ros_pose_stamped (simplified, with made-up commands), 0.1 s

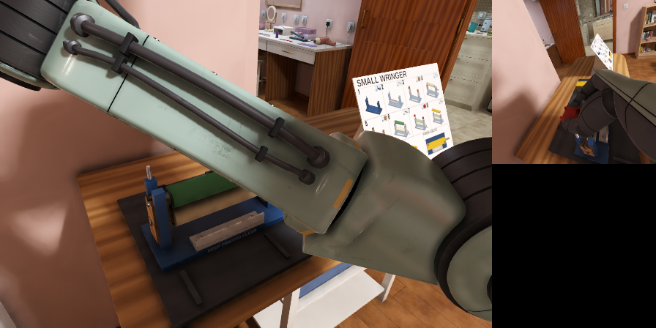R 671 272 313, 77 4 -64, 3 -100 -3, 15, tips 21 31 149, 21 74 150, 8 54 76, -13 51 67. Base. Camera 219 388 474, 71 -48 -51, -55 -84 2
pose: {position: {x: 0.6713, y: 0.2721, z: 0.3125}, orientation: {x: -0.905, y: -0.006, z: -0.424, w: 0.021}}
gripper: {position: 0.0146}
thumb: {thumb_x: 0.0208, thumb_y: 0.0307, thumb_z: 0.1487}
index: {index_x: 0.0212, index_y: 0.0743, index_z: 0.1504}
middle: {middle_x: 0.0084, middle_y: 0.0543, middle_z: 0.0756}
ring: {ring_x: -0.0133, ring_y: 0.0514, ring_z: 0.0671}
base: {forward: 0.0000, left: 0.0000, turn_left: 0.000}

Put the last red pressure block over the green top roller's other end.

pose: {position: {x: 0.6711, y: 0.2716, z: 0.2904}, orientation: {x: -0.906, y: 0.016, z: -0.423, w: 0.010}}
gripper: {position: 0.0000}
thumb: {thumb_x: 0.0225, thumb_y: 0.0508, thumb_z: 0.1436}
index: {index_x: 0.0242, index_y: 0.0550, index_z: 0.1442}
middle: {middle_x: 0.0084, middle_y: 0.0535, middle_z: 0.0762}
ring: {ring_x: -0.0133, ring_y: 0.0506, ring_z: 0.0676}
